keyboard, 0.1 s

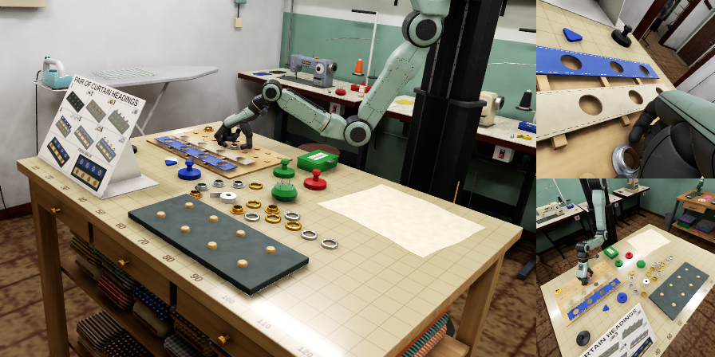R -86 589 1731, -1 100 0, -99 -1 14, 29, tips 22 23 129, 22 89 130, 8 52 89, -14 49 79. Base. Camera 595, 3 37 93, 100 -7 0

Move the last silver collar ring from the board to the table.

> x7 thumb 0 2 0 index 1 -2 0
